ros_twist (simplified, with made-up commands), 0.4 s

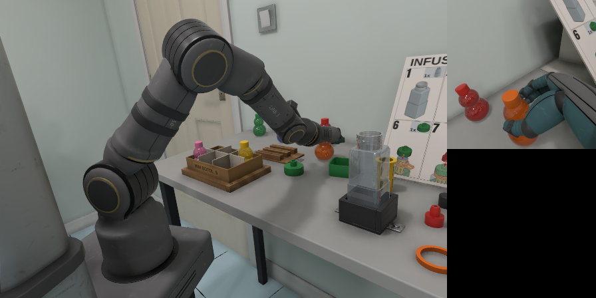R 541 -304 63, 85 23 -48, 22 -97 -6, 33, tips 13 16 104, 18 61 105, 3 62 105. Base. Camera -290 -384 314, 86 42 -29, 40 -91 -13

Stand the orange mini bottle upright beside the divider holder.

twist: {linear: {x: 0.000, y: 0.000, z: 0.000}, angular: {x: 0.00, y: 0.00, z: 0.00}}
gripper: {position: 0.037}
thumb: {thumb_x: -0.002, thumb_y: -0.033, thumb_z: 0.005}
index: {index_x: 0.001, index_y: 0.023, index_z: 0.003}
middle: {middle_x: 0.000, middle_y: 0.017, middle_z: 0.002}
cmd_vel: {linear: {x: 0.000, y: 0.000}, angular: {z: 0.000}}
